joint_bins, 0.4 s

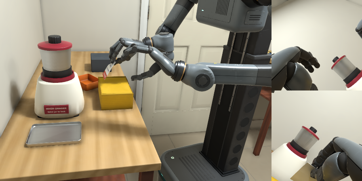R joints 22 19 -61 97 -51 -76 87, 572 -3 171, 67 -13 -73, 72 -13 68, 0, tips 17 40 123, 24 51 125, 6 53 125, -13 47 121. L joints -8 43 -21 113 30 15 -1, 579 200 216, 82 -38 -42, -32 31 -90, 60, tips 17 -9 124, 27 -85 125, 6 -85 125, -16 -85 121. Torso joints 700. Base. Camera 843 870 462, -36 -84 -42, -93 37 5

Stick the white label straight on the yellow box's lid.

130 124 128 124 129 129 128 1 129 128 128 128 128 128 128 127 128 128 128 128 128 128 128 127 128 129 128 160 128 128 128 128 128 128 128 128 128 128 128 128 128 128 128 128
